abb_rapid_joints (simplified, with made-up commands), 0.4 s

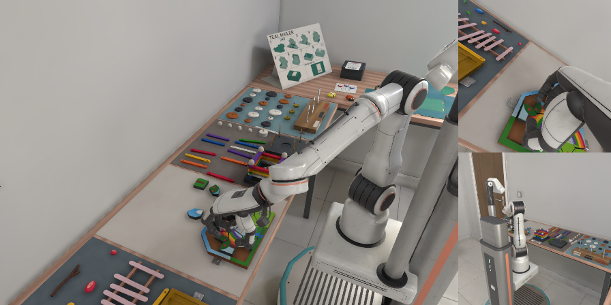R joints -61 -6 118 -57 60 68, 391 393 32, 3 9 -100, 100 1 3, 25, tips 23 34 155, 24 98 157, 9 62 105, -14 57 94, -30 55 84. Torso joints 255. Camera 87 960 787, 38 -73 -57, -89 -46 -1
MoveAbsJ [-61.3,-6.5,117.7,-57.1,60.0,67.6], v10, fine, tool0;
g_MoveTo 24.5;
Set_thumb [23.4,34.3,154.7];
Set_index [23.7,98.5,156.8];
Set_middle [9.3,61.7,104.8];
Set_ring [-13.9,57.1,93.5];
Set_little [-30.3,55.1,84.0];
Set_torso [254.6];

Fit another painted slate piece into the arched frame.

MoveAbsJ [-48.9,-9.3,119.1,-49.2,51.4,54.5], v300, fine, tool0;
g_MoveTo 24.9;
Set_thumb [23.5,33.9,154.7];
Set_index [23.7,98.2,156.8];
Set_middle [9.3,61.8,105.0];
Set_ring [-14.0,57.0,93.1];
Set_little [-30.3,55.6,83.5];
